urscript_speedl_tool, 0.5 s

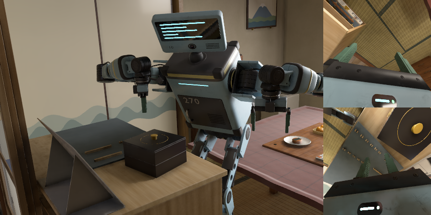R -105 396 1456, 0 100 0, 3 0 -100, 42. L 390 425 1166, 0 100 -1, 93 0 -38, 110. Base. Camera 613, -2 26 97, 100 6 0

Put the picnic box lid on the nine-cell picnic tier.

speedl(in_tool([-0.006, -0.028, -0.003, 0.00, 0.00, 0.00]), a=5) # right
rq_move(158) # right
speedl(in_tool([0.000, 0.000, 0.000, 0.00, 0.00, 0.00]), a=5) # left
rq_move(0) # left
set_base([0.000, 0.000, 0.000])
